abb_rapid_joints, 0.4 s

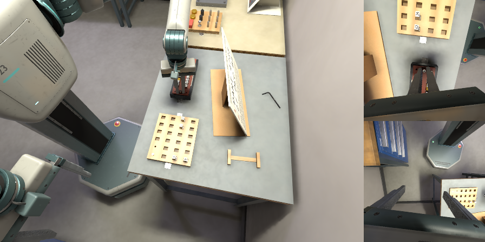R joints 101 58 -77 138 -69 101 -97, 393 -261 1074, 0 0 -100, 0 100 0, 128. L joints 86 57 -102 130 78 -79 -171, 450 273 849, 0 0 -100, -91 -42 0, 14. Torso joints 688. Base. Camera 677 -181 1540, -21 40 -89, 93 37 -5
T_ROB_R: MoveAbsJ [101.3,57.5,-76.5,138.1,-68.6,100.5,-96.7], vmax, fine, tool0;
T_ROB_R: g_MoveTo 128.0;
T_ROB_L: MoveAbsJ [85.7,57.2,-102.1,130.2,78.0,-79.5,-170.9], vmax, fine, tool0;
T_ROB_L: g_MoveTo 14.1;
Set_torso [687.9];
Set_base [0.0,0.0,0.0];

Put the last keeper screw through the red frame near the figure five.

T_ROB_L: MoveAbsJ [87.0,57.3,-101.2,130.6,79.8,-80.6,-169.2], vmax, fine, tool0;
Set_base [0.0,-0.1,0.0];
